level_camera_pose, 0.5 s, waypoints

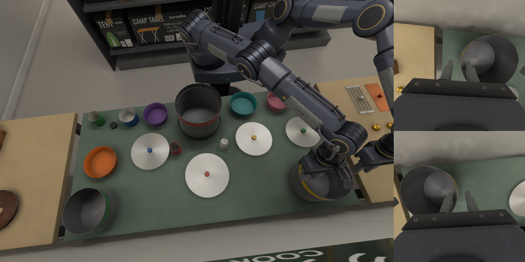R 357 655 107, 2 97 -26, -99 -1 -12, 30. L 541 655 129, 4 97 -25, -99 1 -12, 30. Base. Camera 831, -4 92 40, 100 4 0
R589664277502597474401499488030 L635664282504597475401501488030 B500500500

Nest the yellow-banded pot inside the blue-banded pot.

R589676277503597474401500488030 L636676282503597475401500488030
